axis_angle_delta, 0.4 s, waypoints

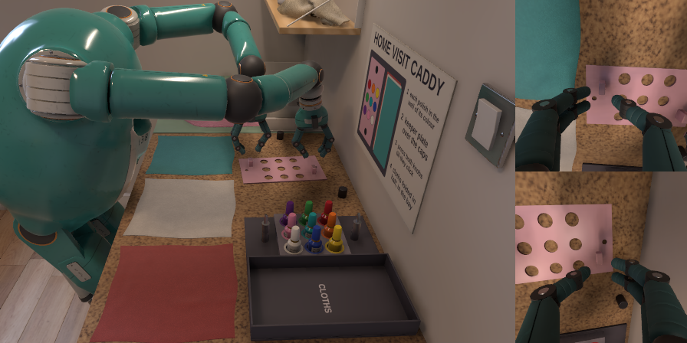R 601 65 857, 16 7 -98, 98 6 17, 29, tips 0 -24 146, 12 23 147, -12 23 147. L 421 114 846, 0 0 -100, 100 7 0, 30, tips 0 24 145, 12 -23 147, -12 -23 147. Base. Camera 360 -952 1411, 7 85 -52, 100 -6 3

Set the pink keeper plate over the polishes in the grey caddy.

right position: 0.5 0.2 -5.1; gripper: 3.0; thumb: 0.0 0.0 -0.1; index: 0.0 0.0 0.0; middle: 0.0 0.0 0.0
left position: 0.2 0.1 -4.1; rotation: 0.63 -0.31 0.71 0.7; gripper: 3.0; thumb: 0.0 0.0 0.0; index: 0.0 -0.1 0.0; middle: 0.0 0.0 0.0
base: 0.0 0.0 0.0
